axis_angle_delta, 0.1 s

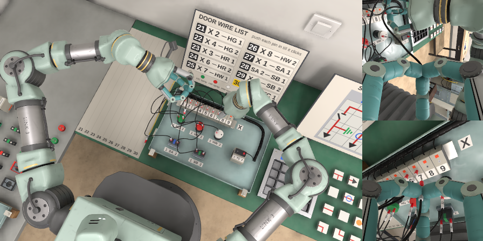R 560 -112 141, 0 17 -98, -86 -50 -9, 0, tips 0 -10 132, 6 4 132, -6 4 132. L 504 18 340, 1 -85 -53, 43 -48 77, 0, tips 0 6 133, 6 -4 134, -9 -5 131. Base. Camera 191 -98 1196, 24 11 -96, 41 -91 0

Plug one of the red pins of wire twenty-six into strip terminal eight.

right position: 0.1 -0.1 -2.1; rotation: -0.99 -0.01 -0.13 1.1; gripper: 0.1; thumb: 0.0 1.2 -1.0; index: -1.5 -0.9 -1.5; middle: 1.6 -1.2 -1.5
left position: -0.1 1.4 -3.1; rotation: 0.96 0.25 -0.14 0.2; thumb: 0.0 -0.4 -0.2; index: -0.6 0.5 -0.5; middle: 0.1 0.1 -0.1
base: 0.0 0.0 0.0
